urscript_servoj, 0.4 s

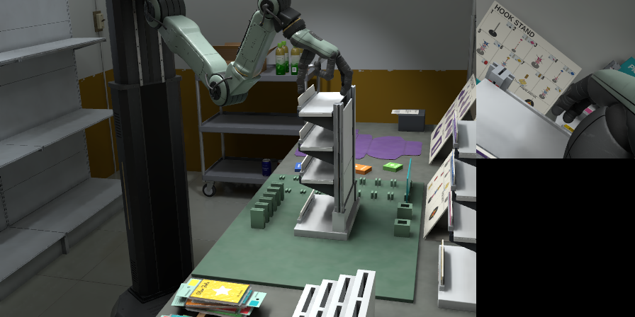R joints -2 51 94 22 -112 -20, 735 106 393, -1 0 -100, 80 59 0, 96, tips 20 -2 148, 30 113 150, 8 114 150, -14 50 72. Torso joints 676. Base. Camera 1916 -996 705, -79 54 -30, 58 81 -5
servoj([-0.0292, 0.8951, 1.6335, 0.3814, -1.9534, -0.3565])
rq_move(42)
set_thumb([0.020, -0.002, 0.148])
set_index([0.030, 0.113, 0.150])
set_middle([0.008, 0.114, 0.150])
set_ring([-0.014, 0.050, 0.072])
set_torso([0.676])
set_base([0.000, 0.000, 0.0000])

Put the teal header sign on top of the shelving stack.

servoj([-0.0592, 0.9861, 1.5527, 0.3645, -1.9586, -0.3343])
rq_move(86)
set_thumb([0.020, 0.010, 0.148])
set_index([0.030, 0.103, 0.150])
set_middle([0.008, 0.104, 0.150])
set_ring([-0.014, 0.048, 0.080])
set_base([0.000, 0.000, 0.0006])
